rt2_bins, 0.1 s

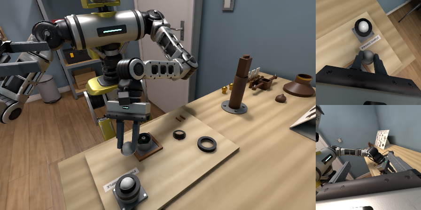R 361 -248 1151, 18 98 -7, 98 -19 -12, 110. L 483 -126 904, 37 -34 -86, -68 -73 0, 31. Base. Camera 812 -201 1244, -73 40 -55, 51 86 -5

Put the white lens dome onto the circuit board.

0 128 128 128 128 128 128 0 123 140 130 129 130 130 196 128 128 128
